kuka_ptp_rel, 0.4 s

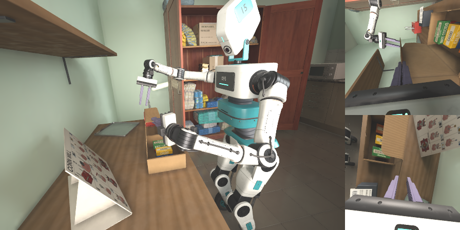R joints 97 38 -78 76 -90 87 -53, 611 -199 1074, 27 20 -94, 96 0 28, 29. L joints 26 27 -6 90 108 -66 27, 563 117 1056, 35 -94 -1, -4 0 -100, 2. Torso joints 374. Base. Camera 595 823 1296, -16 -94 -30, -98 19 -6

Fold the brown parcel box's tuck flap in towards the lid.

L: PTP_REL {A1 -1.87, A2 -3.63, A3 2.58, A4 -3.13, A5 1.89, A6 -1.60, A7 -17.30}
L: GRIP(29.9)
